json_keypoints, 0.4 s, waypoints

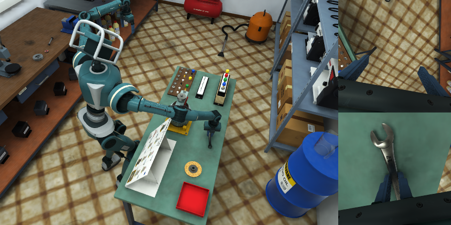R 501 -549 772, 0 0 -100, 69 -72 0, 17. L 490 382 1169, -1 0 -100, -8 100 0, 110. Base. Camera -414 -1063 2150, 45 47 -76, 75 -66 4
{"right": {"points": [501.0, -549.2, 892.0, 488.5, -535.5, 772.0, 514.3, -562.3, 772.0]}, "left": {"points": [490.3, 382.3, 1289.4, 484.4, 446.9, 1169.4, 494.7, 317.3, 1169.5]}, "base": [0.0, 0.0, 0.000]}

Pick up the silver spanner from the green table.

{"right": {"points": [498.1, -543.8, 922.2, 491.6, -536.2, 802.2, 505.7, -550.4, 802.2]}, "left": {"points": [490.7, 381.1, 1289.4, 485.0, 446.1, 1169.6, 494.9, 316.5, 1169.3]}}
